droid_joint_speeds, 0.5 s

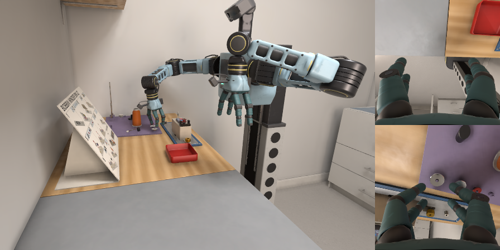R joints 86 47 -99 103 -89 87 -50, 430 -194 54, -16 -5 -99, 28 -96 0, 42, tips 18 -29 131, 19 29 131, -19 29 131, -19 -29 131. L joints 99 103 -77 138 -75 106 -54, 285 360 219, 0 0 -100, 0 -100 0, 112, tips 19 66 131, 19 -66 131, -19 -66 131, -19 66 131. Torso joints 681. Base. Camera 658 1001 406, -30 -91 -29, -95 31 2

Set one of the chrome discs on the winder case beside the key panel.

[-0.07, -0.03, -0.03, -0.05, -0.04, -0.06, -0.02, 0.61, 0.000, 0.000, 0.000, 0.000, 0.000, 0.000, 0.000, 0.000, 0.000, 0.000, 0.000, 0.000, 0.00, 0.00, 0.00, 0.00, 0.00, 0.00, 0.00, 0.00, 0.000, 0.000, 0.000, 0.000, 0.000, 0.000, 0.000, 0.000, 0.000, 0.000, 0.000, 0.000, 0.000, 0.000, 0.000, 0.000]
